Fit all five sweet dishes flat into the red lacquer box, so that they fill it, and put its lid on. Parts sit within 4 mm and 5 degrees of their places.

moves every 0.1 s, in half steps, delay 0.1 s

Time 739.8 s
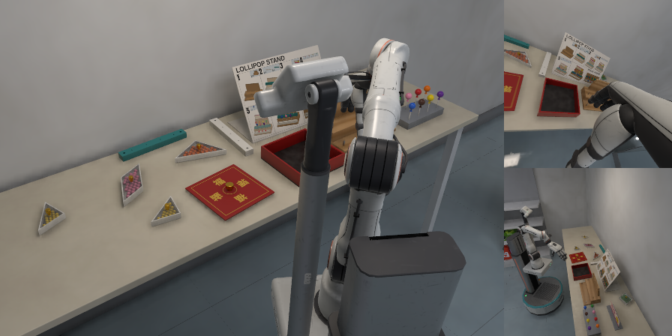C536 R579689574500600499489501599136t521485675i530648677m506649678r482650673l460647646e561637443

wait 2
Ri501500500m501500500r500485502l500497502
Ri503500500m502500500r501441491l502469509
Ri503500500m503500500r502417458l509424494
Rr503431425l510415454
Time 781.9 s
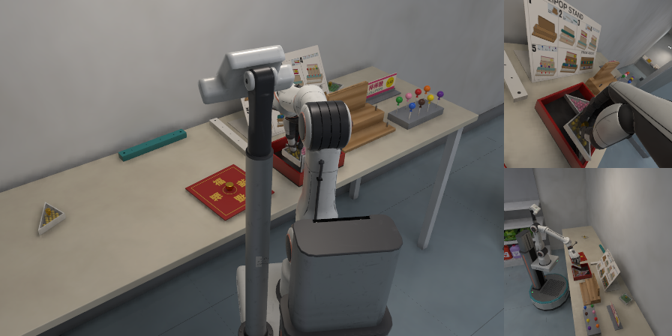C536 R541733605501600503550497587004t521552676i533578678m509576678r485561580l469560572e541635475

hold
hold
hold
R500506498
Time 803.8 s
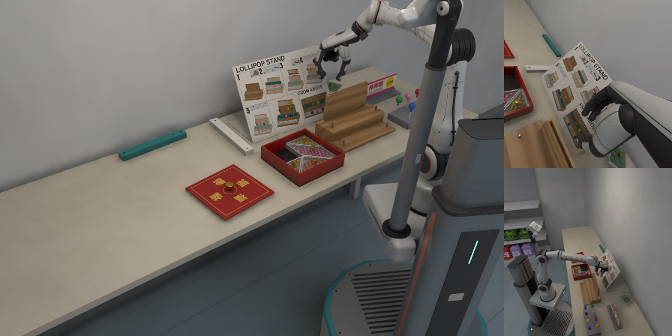C536 R581707696498600498409499541042t522535676i534598678m508598678r486557594l469555584e648636589

R554502599504538497500
R551502601504538497500
R545500602504536497500
R535500606504536497500
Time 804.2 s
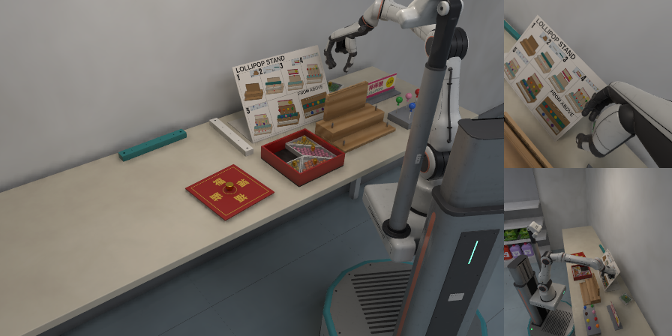C536 R592708718499600498424501565042t522535676i534598678m508598678r486557594l469555584e647639599

R527502607504534499500
R518502611504526499500
R507504610504514499500
R496516604
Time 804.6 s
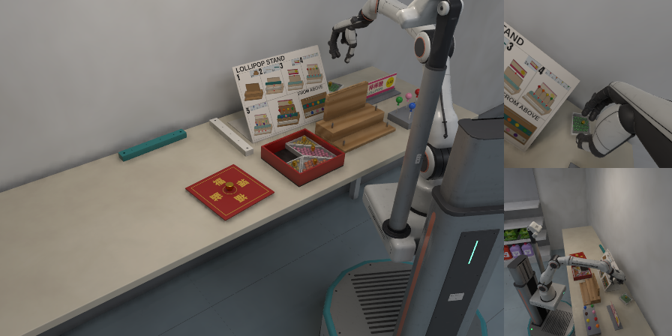C536 R597707741499600498440501580042t522535676i534598678m508598678r486557594l469555584e645646615

R489532597504502499500
R485558583
R484584563504500499500
R487600543
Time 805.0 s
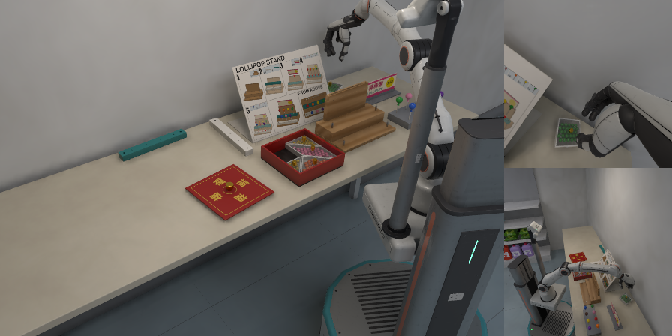C536 R594716761500600498442501581042t522535676i534598678m508598678r486557594l469555584e641662636

R490602526
R494592513
R497580505
R498560500
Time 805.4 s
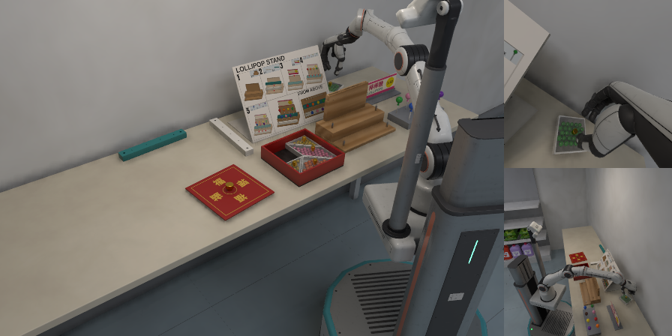C536 R593737766500600499442501581042t522535676i534598678m508598678r486557594l469555584e639669642

R500548498
R500534498
R502524498
R502512498
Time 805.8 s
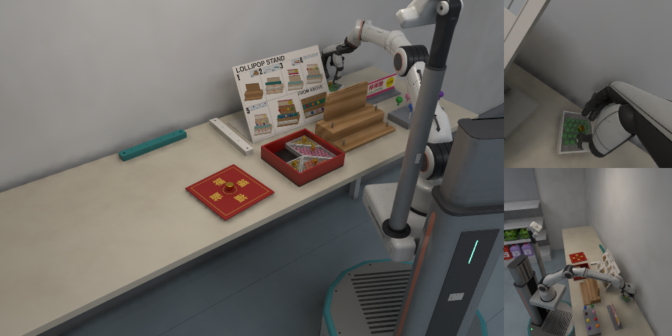C536 R592746767500600500441500581042t522535676i534598678m508598678r486557594l469555584e639670642

hold
hold
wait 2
R502500498t500504500i500494500m501496500
R504504497
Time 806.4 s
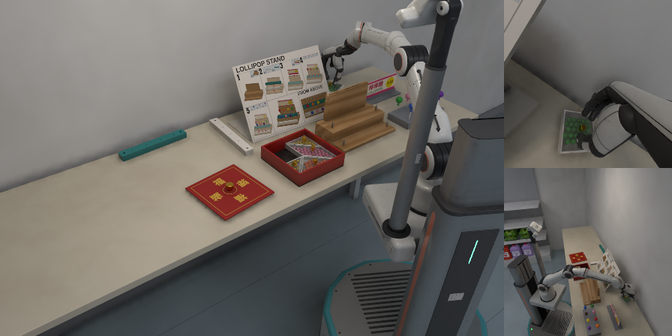C536 R592747767500600500441500581042t522535676i534598678m508598678r486557594l469555584e639670642

R505508495t500504500i500494499m500496500
R505510495t500504500i500494499m500496500
R504506497i500495500m500496500
R504506497t499504500m500496500
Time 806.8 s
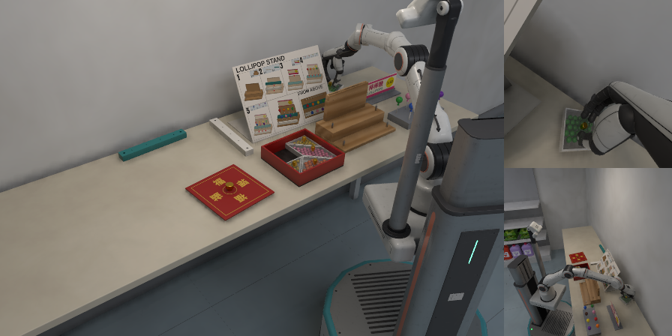C536 R593749766500600500441500581029t522540676i534589678m509592678r486557594l469555584e639669642

Rt499504500i500496500m500496500
Rt500504500i500495500m500496500
Rt500504500i500495500m500496500
Rt500504500i500495500m500496500
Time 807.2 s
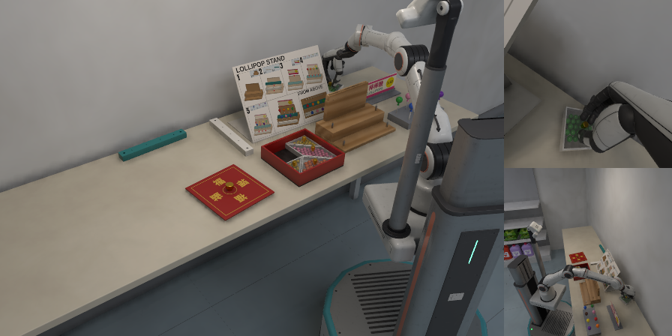C536 R593750766500600500441500581019t521545676i534584678m509587678r486557594l469555584e639669642

Rt500504500i500495500m500496500
Rt500504500i500495500m500496500
Rt500504500i499500500m500495500
Rt500504500m500495500
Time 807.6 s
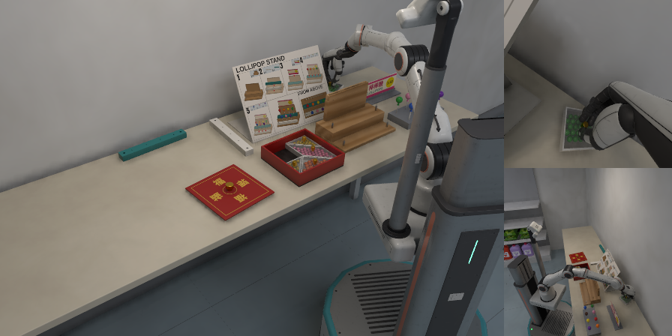C536 R593750766500600500441500581009t522550677i534579679m509582678r486557594l469555584e639669642

Rt500499500m500495500
Rt500502499i500497499m500500499
Rt500506498i500494498m500499498r500500498l501500498
Rt500509497m499498498r500500496l501501496
Rr500500496
